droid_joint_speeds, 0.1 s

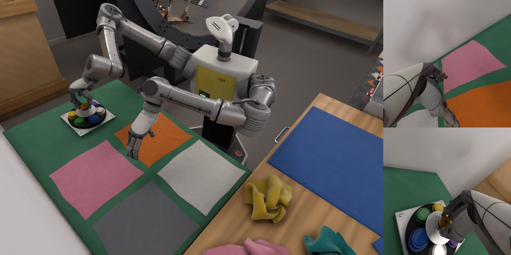R joints 123 85 -118 122 80 -91 121, 582 -432 899, 0 0 -100, 39 -92 0, 23, tips 15 28 134, 27 68 136, 6 68 136, -11 47 60. L joints 104 33 -69 85 -108 88 -106, 623 -72 905, 0 0 -100, -100 0 0, 104, tips 9 10 133, 25 -112 135, 7 -113 135, -11 -113 131. Torso joints 456. Base. Camera 1041 352 1593, -62 -32 -71, -50 86 6

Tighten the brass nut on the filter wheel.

[-0.06, -0.30, 0.06, -0.34, 0.54, -0.42, 0.91, 0.92, 0.000, 0.000, 0.000, 0.000, 0.000, 0.000, 0.000, 0.000, 0.000, 0.000, 0.000, 0.000, 0.00, 0.00, 0.00, 0.00, 0.00, 0.00, 0.00, 0.00, 0.000, 0.000, 0.000, 0.000, 0.000, 0.000, 0.000, 0.000, 0.000, 0.000, 0.000, 0.000, -0.001, 0.000, 0.000, 0.00]
